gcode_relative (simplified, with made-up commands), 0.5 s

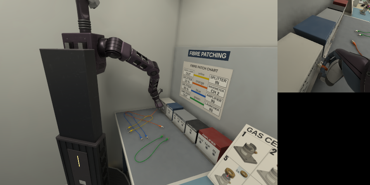R 439 -441 41, 49 -21 -85, -80 -49 -34, 1, tips 15 30 90, 16 48 93, 5 37 53, -8 37 47, -19 35 42. Base. Camera -638 -478 576, 91 22 -34, 24 -97 1

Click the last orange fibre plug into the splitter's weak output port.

G91 G1 X-0.1 Y-0.9 Z-0.5 A0.0 B0.0 C0.0 S12.7
M100 (thumb) -0.9 -7.9 0.0
M100 (index) -1.5 8.1 -0.9
M100 (middle) 0.0 -1.4 8.0
M100 (ring) 0.1 -2.7 5.6
M100 (little) 0.4 -1.2 4.8
